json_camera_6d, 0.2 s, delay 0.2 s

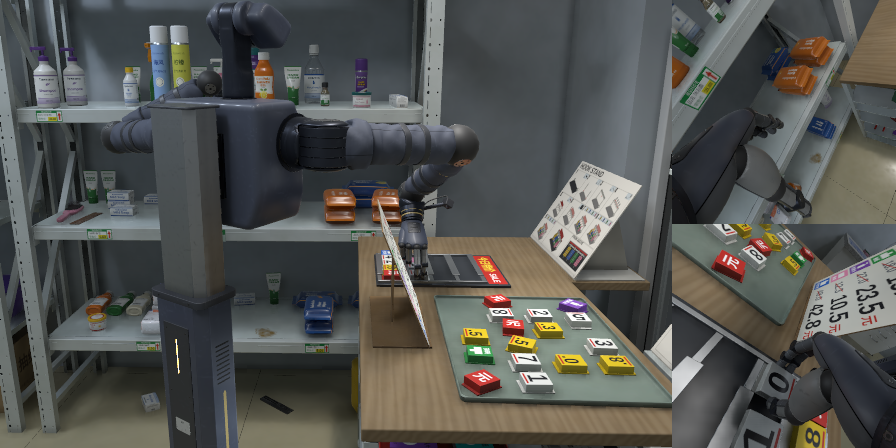R 224 128 1604, 2 97 25, -4 25 -97, 38, tips 15 19 124, 24 72 125, 6 72 125, -10 43 56, -22 41 51. L -287 -234 1820, 0 97 26, -58 21 -79, 96, tips 15 12 123, 21 -106 124, 4 -106 125, -12 -107 122, -28 -104 102. Base. Camera 571, 0 -97 -26
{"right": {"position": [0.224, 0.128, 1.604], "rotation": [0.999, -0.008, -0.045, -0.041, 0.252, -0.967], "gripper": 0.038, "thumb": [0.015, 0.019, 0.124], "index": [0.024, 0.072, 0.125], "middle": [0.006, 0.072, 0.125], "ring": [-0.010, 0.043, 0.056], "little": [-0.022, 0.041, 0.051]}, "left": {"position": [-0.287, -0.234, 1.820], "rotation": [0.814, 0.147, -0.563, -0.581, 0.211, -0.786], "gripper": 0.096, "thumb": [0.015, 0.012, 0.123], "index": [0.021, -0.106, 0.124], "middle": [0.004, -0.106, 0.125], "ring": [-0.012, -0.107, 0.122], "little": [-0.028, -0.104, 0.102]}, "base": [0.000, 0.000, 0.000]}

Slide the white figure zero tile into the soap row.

{"right": {"position": [0.226, 0.129, 1.609], "rotation": [0.999, 0.028, -0.035, -0.041, 0.254, -0.966], "gripper": 0.023, "thumb": [0.018, 0.048, 0.116], "index": [0.023, 0.057, 0.122], "middle": [0.006, 0.058, 0.121], "ring": [-0.011, 0.043, 0.056], "little": [-0.021, 0.041, 0.051]}, "left": {"position": [-0.287, -0.234, 1.820], "rotation": [0.814, 0.147, -0.562, -0.581, 0.211, -0.786], "gripper": 0.096, "thumb": [0.015, 0.012, 0.123], "index": [0.021, -0.106, 0.124], "middle": [0.004, -0.106, 0.125], "ring": [-0.012, -0.107, 0.122], "little": [-0.028, -0.104, 0.102]}, "base": [0.000, 0.000, 0.000]}
